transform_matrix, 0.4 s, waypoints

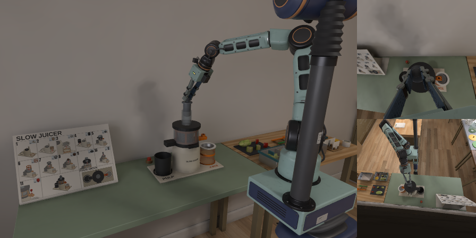R 607 126 1148, 51 15 -85, 27 -96 -1, 25. Base. Camera -467 737 1401, 85 -44 -29, -46 -89 1
matrix: 0.815 0.273 0.511 0.607 0.228 -0.962 0.151 0.126 0.533 -0.006 -0.846 1.148; gripper: 0.025
base: 0.000 0.000 0.000

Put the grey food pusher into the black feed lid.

matrix: 0.815 0.274 0.511 0.607 0.229 -0.962 0.152 0.127 0.533 -0.007 -0.846 1.108; gripper: 0.016
